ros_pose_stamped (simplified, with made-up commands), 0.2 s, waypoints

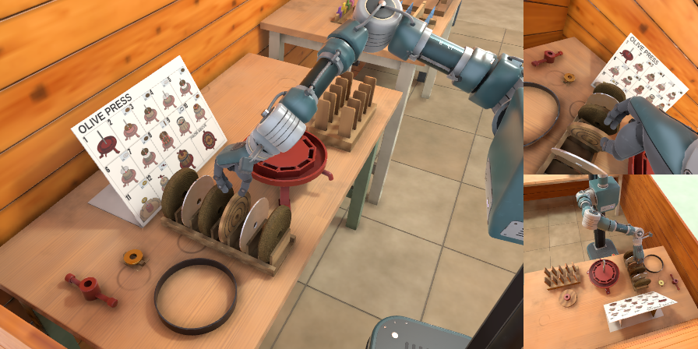R 605 63 175, 0 -1 -100, 99 -16 0, 22, tips 15 28 124, 24 65 125, 6 65 125, -10 40 66, -21 39 59. Base. Camera 319 700 838, 24 -71 -67, -94 -33 1
pose: {position: {x: 0.6049, y: 0.0634, z: 0.1752}, orientation: {x: 0.763, y: 0.646, z: -0.003, w: 0.001}}
gripper: {position: 0.0218}
thumb: {thumb_x: 0.0151, thumb_y: 0.0283, thumb_z: 0.1244}
index: {index_x: 0.0237, index_y: 0.0652, index_z: 0.1252}
middle: {middle_x: 0.0065, middle_y: 0.0651, middle_z: 0.1252}
ring: {ring_x: -0.0100, ring_y: 0.0397, ring_z: 0.0659}
little: {little_x: -0.0215, little_y: 0.0388, little_z: 0.0594}
base: {forward: 0.0000, left: 0.0000, turn_left: 0.000}

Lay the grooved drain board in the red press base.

pose: {position: {x: 0.6046, y: 0.0631, z: 0.1698}, orientation: {x: 0.763, y: 0.646, z: -0.003, w: 0.001}}
gripper: {position: 0.0216}
thumb: {thumb_x: 0.0151, thumb_y: 0.0292, thumb_z: 0.1239}
index: {index_x: 0.0236, index_y: 0.0644, index_z: 0.1252}
middle: {middle_x: 0.0065, middle_y: 0.0648, middle_z: 0.1252}
ring: {ring_x: -0.0101, ring_y: 0.0398, ring_z: 0.0667}
little: {little_x: -0.0213, little_y: 0.0388, little_z: 0.0591}
